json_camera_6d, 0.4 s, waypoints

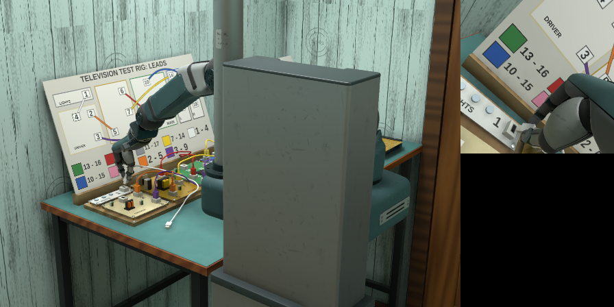R -294 59 1842, 2 90 44, -72 -29 63, 2, tips 16 35 125, 16 59 126, 6 44 66. Base. Camera 698, 0 -95 -31
{"arm": {"position": [-0.294, 0.059, 1.842], "rotation": [-0.692, 0.331, -0.642, -0.722, -0.293, 0.627], "gripper": 0.002, "thumb": [0.016, 0.035, 0.125], "index": [0.016, 0.059, 0.126], "middle": [0.006, 0.044, 0.066]}, "base": [0.000, 0.000, 0.000]}

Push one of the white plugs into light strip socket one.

{"arm": {"position": [-0.296, 0.067, 1.847], "rotation": [-0.682, 0.333, -0.651, -0.730, -0.256, 0.634], "gripper": 0.000, "thumb": [0.016, 0.043, 0.123], "index": [0.017, 0.052, 0.124], "middle": [0.006, 0.044, 0.066]}, "base": [0.000, 0.000, 0.000]}
